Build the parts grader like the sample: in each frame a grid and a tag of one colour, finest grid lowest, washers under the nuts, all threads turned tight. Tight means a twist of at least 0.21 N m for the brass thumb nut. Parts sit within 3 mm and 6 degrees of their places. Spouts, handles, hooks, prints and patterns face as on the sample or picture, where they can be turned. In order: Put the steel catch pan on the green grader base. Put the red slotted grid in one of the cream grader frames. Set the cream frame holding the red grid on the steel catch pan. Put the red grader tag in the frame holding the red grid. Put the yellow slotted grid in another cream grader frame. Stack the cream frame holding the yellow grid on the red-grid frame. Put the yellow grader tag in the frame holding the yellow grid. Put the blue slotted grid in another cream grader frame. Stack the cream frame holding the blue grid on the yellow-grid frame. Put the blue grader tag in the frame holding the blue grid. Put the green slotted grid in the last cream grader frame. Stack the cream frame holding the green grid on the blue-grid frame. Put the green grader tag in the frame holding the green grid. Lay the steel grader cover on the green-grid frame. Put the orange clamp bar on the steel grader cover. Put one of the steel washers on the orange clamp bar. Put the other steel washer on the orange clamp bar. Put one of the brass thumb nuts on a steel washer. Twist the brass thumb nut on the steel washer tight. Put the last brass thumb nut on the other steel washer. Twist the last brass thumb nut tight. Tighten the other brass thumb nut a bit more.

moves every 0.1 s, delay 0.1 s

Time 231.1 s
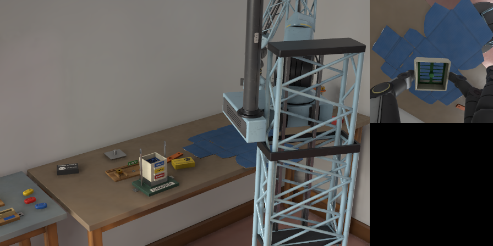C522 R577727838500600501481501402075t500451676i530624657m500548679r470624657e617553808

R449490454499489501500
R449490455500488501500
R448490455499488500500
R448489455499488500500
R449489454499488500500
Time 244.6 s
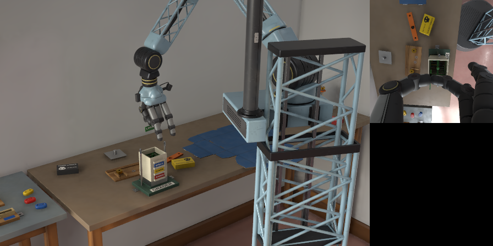C522 R473707745505599509561505421000t500488658i530595676m500507660r470595676e535552779

R518526473501498498500
R509538485
R503544494
R500538499
R500526500
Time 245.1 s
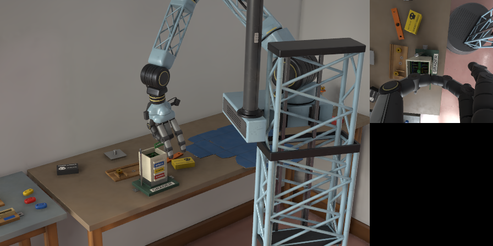C522 R480724735507599511562504422000t500488658i530595676m500507660r470595676e521561775

R500511500
R501504500
hold
hold
R500504502501500501500
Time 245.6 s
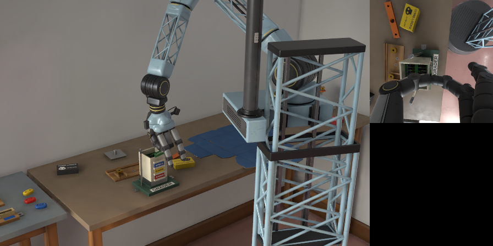C522 R479729735507599511562504422000t500488658i530595676m500507660r470595676e519563775

R499508503502499502500
R499510502
R499509501
R499508501
R499507500
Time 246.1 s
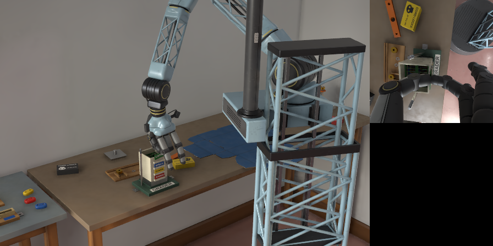C522 R479733736505599513563506423000t500488658i530595676m500507660r470595676e515565773

R499504498e497506503
R498501498e499504503
Re499503501
hold
hold
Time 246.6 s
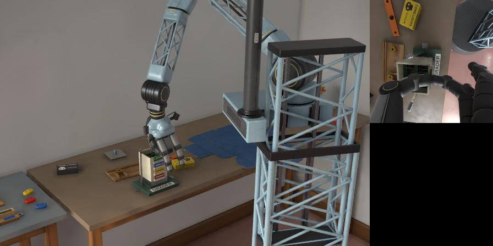C522 R478734735505599513563507423000t500488658i530595676m500507660r470595676e515567774

hold
Rt500505497m500492495r500499500
Rt500501499m500498499r500499500
Rt500499500m500501500r500501500
Rr500501500
Rt500498500m500501500
Rm500501500
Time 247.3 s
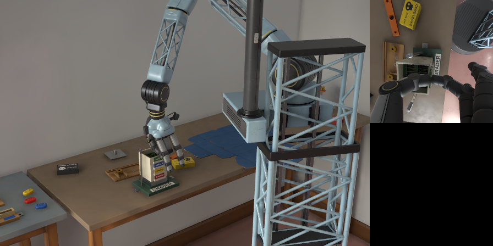C522 R478734735505599513563507423000t500487657i530595676m500509660r470596676e515567773

Rt500495501m500503500
Rt500491501i500511495m500508500r500511494
Rt500489501i500520489m500508500r500517491
Rt500490501i500520488r500517490
Rt500498500i500515489r500515490
Rt500503500i500511491r500510492
